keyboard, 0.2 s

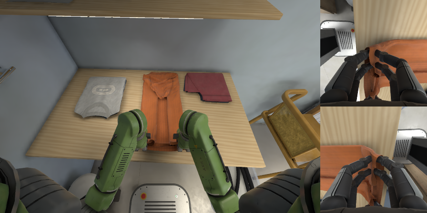R 105 624 228, 0 99 11, 0 11 -99, 0, tips 18 -9 147, 18 7 148, -18 5 147, -18 -12 147. L -86 625 229, 0 99 10, 0 -10 99, 0, tips 18 7 143, 18 -4 147, -18 -5 147, -18 11 147. Base. Head 0 54. Camera 715, 0 81 58, 100 0 0

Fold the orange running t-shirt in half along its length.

R> w1 x1
